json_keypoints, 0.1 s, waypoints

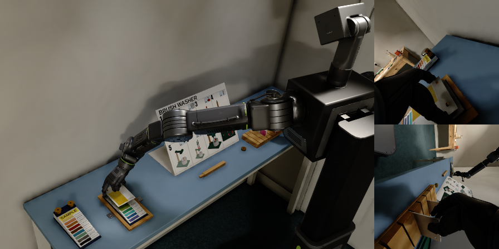R 484 -250 77, 69 19 -70, -26 97 0, 14, tips 13 26 105, 20 53 106, 5 53 106, -8 34 55, -18 33 49. L 411 620 45, 1 -5 -100, 24 -97 5, 75, tips 12 4 104, 20 -84 105, 5 -82 106, -9 -36 48, -18 -35 44. Base. Camera -639 964 1157, 69 -43 -58, -48 -88 8
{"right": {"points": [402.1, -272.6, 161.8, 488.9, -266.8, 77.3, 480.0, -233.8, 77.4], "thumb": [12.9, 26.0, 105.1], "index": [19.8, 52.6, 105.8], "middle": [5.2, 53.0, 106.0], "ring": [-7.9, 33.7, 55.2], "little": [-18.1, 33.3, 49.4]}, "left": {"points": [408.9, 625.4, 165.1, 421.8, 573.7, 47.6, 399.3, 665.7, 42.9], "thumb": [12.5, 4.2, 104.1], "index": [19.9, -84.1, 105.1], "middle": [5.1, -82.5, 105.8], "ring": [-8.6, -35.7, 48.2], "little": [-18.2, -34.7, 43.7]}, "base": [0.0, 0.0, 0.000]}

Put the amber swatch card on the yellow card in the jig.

{"right": {"points": [402.9, -272.6, 162.4, 487.9, -263.0, 77.3, 481.1, -237.6, 77.4], "thumb": [12.9, 30.2, 104.9], "index": [19.7, 49.1, 105.6], "middle": [5.2, 49.6, 105.8], "ring": [-8.0, 33.7, 55.1], "little": [-18.0, 33.3, 49.3]}, "left": {"points": [409.0, 625.6, 162.7, 420.1, 581.1, 44.8, 401.1, 658.6, 40.8], "thumb": [12.8, -6.0, 105.2], "index": [19.2, -76.9, 106.4], "middle": [5.1, -81.7, 105.8], "ring": [-8.7, -35.9, 48.0], "little": [-18.0, -35.2, 43.2]}, "base": [0.0, 0.4, 0.000]}
